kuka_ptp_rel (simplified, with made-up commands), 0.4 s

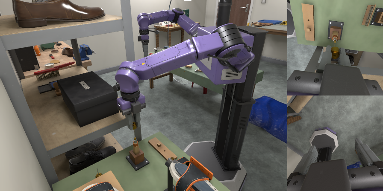R joints 141 60 51 111 80 109 -172, 453 -280 1076, 0 0 -100, 0 -100 0, 94. L joints 136 44 21 74 -24 -85 143, 566 445 1000, 0 0 -100, 90 43 0, 21. Torso joints 744. Base. Camera 547 1048 1454, -4 -88 -48, -100 8 -6

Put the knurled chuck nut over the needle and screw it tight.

R: PTP_REL {A1 0.03, A2 0.03, A3 0.00, A4 0.05, A5 -0.01, A6 0.02, A7 0.02}
L: PTP_REL {A1 -4.12, A2 -0.04, A3 -0.70, A4 0.59, A5 -2.35, A6 6.24, A7 -2.15}
L: GRIP(0.0)
